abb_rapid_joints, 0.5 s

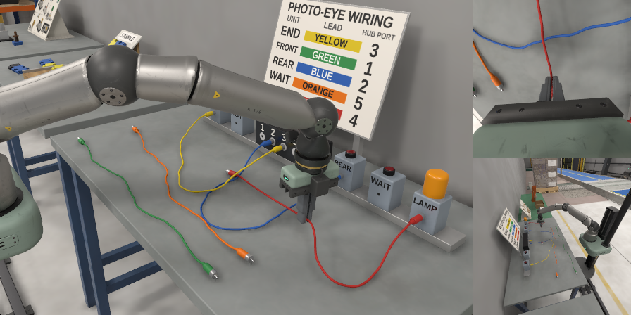R joints 54 64 34 54 -29 71 -105, 576 -426 53, 1 6 -100, 98 -19 0, 3. Torso joints 529. Base. Camera -7 -968 573, 54 72 -44, 80 -60 0
MoveAbsJ [53.9,63.6,34.0,54.4,-28.8,70.9,-105.4], vmax, fine, tool0;
g_MoveTo 3.0;
Set_torso [529.5];
Set_base [0.0,0.0,0.0];

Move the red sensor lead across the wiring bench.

MoveAbsJ [55.6,67.9,30.8,46.2,-29.0,72.0,-105.1], vmax, fine, tool0;
g_MoveTo 0.0;
Set_base [0.0,0.1,0.0];
